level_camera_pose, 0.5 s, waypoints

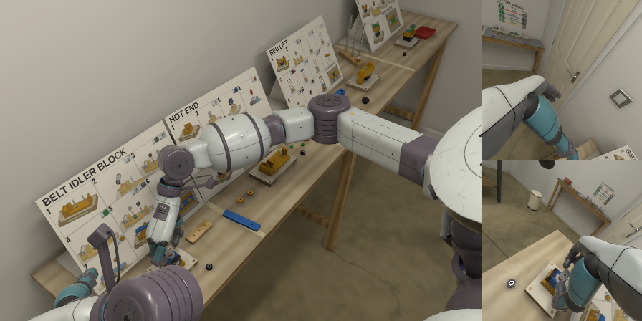R -190 945 716, 0 100 0, -38 0 -92, 22, tips 24 29 133, 25 88 135, 9 55 93. L -286 593 348, -42 61 67, 74 -19 64, 119, tips 21 14 152, 30 -130 154, 6 -130 154. Base. Camera 1017, 0 65 76, 100 0 0
R453736429500600500462500408022t500500500i500500500m500500500 L428648337458561567574481564119t500500500i500500500m500500500 B500500500

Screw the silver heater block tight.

R453737428500600500562501422019t500503500i500497500
